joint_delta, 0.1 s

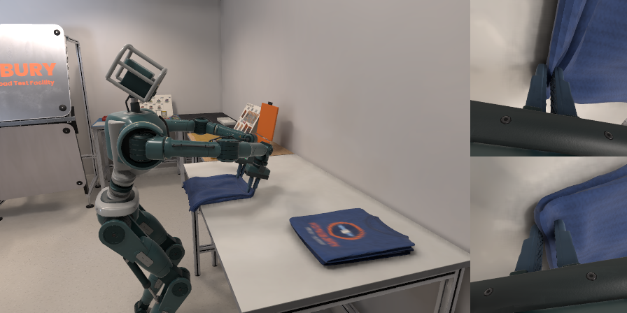R joints 87 16 -102 60 -73 89 132, 515 -100 26, -30 3 -95, -95 0 30, 16. L joints 84 15 -96 58 -79 93 -47, 520 99 26, -29 1 -96, -96 0 29, 7. Torso joints 351. Base. Camera 76 -1347 581, 27 92 -28, 96 -28 -1

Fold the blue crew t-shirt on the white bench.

R497501507502505492503499 L499500499500499498500499
